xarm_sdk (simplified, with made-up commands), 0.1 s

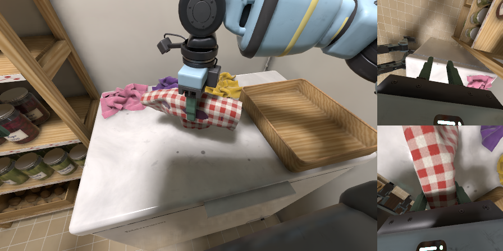R 496 -117 130, 0 2 -100, 82 -57 -1, 58. L 482 297 153, 0 1 -100, 100 -4 0, 34. Base. Camera 212 -21 391, 65 -18 -74, -26 -96 0
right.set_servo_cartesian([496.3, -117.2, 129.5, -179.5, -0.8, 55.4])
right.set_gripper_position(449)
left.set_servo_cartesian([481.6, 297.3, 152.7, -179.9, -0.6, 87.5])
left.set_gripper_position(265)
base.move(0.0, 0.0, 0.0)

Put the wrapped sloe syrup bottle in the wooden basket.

right.set_servo_cartesian([491.7, -146.5, 131.5, -179.2, -0.8, 48.3])
right.set_gripper_position(372)
left.set_servo_cartesian([481.3, 297.5, 152.4, -179.9, -0.6, 87.5])
base.move(-0.1, 0.1, 0.0)
